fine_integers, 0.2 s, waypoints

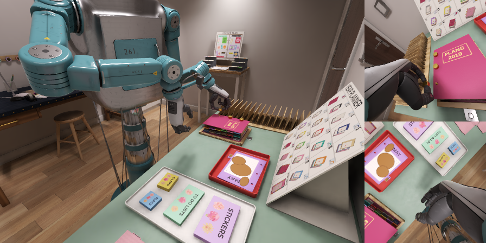R 389 3 131, -15 77 -62, 12 -61 -79, 30, tips 15 24 125, 21 70 126, 4 69 126. L 343 290 71, 0 -1 -100, -75 -67 0, 5, tips 18 -33 106, 19 -60 108, 6 -45 63. Base. Camera 794 -447 427, -63 64 -44, 72 69 -2
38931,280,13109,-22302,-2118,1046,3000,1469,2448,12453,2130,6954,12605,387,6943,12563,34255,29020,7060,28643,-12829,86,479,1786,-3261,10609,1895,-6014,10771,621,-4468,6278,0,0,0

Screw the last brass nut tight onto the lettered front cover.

38933,273,13113,-22298,-2119,1046,3001,1481,2441,12451,2128,6947,12606,390,6952,12560,34703,28407,7059,29326,-11189,-2,0,1882,-4054,10197,2038,-5077,10314,623,-4473,6273,0,0,0
